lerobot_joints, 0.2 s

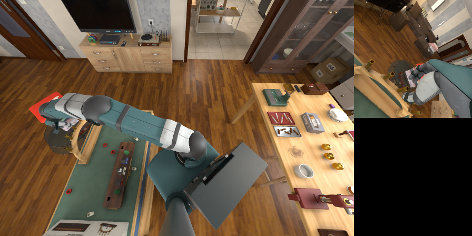R joints -36 62 55 25 -17, 674 459 1056, 14 -11 -98, 65 76 0, 38, tips 15 20 124, 24 73 125, 7 73 125. Torso joints 777. Base. Camera -9 131 1711, 38 -31 -87, -63 -77 0
{"j1.pos": -36.4, "j2.pos": 61.6, "j3.pos": 55.1, "j4.pos": 25.0, "j5.pos": -16.8, "grip.pos": 39, "thumb_x.pos": 14.8, "thumb_y.pos": 20.5, "thumb_z.pos": 124.3, "index_x.pos": 24.2, "index_y.pos": 73.3, "index_z.pos": 125.3, "middle_x.pos": 6.7, "middle_y.pos": 73.5, "middle_z.pos": 125.2, "t1.pos": 776.7, "forward.pos": 0.0, "left.pos": 0.0, "turn_left.pos": 0.0}

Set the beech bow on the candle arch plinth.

{"j1.pos": -35.5, "j2.pos": 65.3, "j3.pos": 49.2, "j4.pos": 27.2, "j5.pos": -16.7, "grip.pos": 29, "thumb_x.pos": 14.8, "thumb_y.pos": 25.5, "thumb_z.pos": 124.3, "index_x.pos": 24.2, "index_y.pos": 68.3, "index_z.pos": 125.3, "middle_x.pos": 6.7, "middle_y.pos": 68.5, "middle_z.pos": 125.2, "t1.pos": 776.7, "forward.pos": 0.1, "left.pos": 0.0, "turn_left.pos": 0.0}
